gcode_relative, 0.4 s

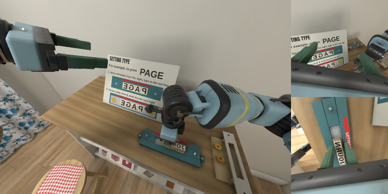R 406 -83 884, 1 -3 -100, 95 -31 2, 27. L 468 141 1196, 63 -71 -31, -77 -63 -11, 110. Base. Camera 213 2 1274, 75 2 -66, 2 -100 0

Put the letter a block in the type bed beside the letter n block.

T1 G91 G1 X36.8 Y-81.7 Z18.0 A0.2 B0.7 C22.5 S27.2
